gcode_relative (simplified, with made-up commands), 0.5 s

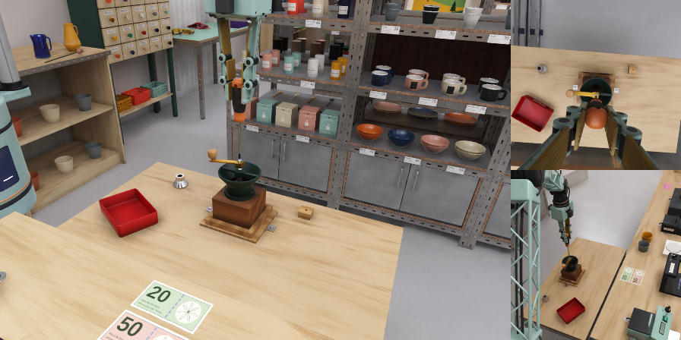R 773 256 1169, 0 0 -100, 100 -4 0, 31. Base. Camera 1168 -457 1417, -38 78 -49, 89 45 2

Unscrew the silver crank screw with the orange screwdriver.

G91 G1 X-1.8 Y1.3 Z0.2 A0.1 B0.4 C-43.3 S21.9
